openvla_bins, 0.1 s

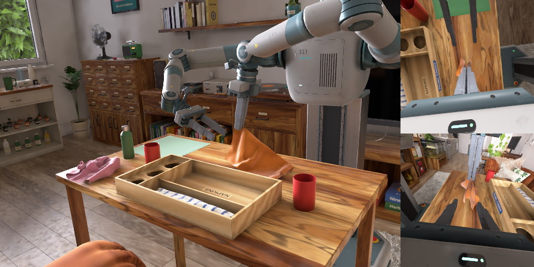R 64 2 1258, 73 51 -46, -64 26 -72, 60. L 137 -28 1179, -10 91 40, 64 -25 73, 2. Base. Camera 460, -6 -96 -28

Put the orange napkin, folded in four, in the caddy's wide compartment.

136 132 122 126 128 127 119 128 128 128 128 128 128 0 128 128 128
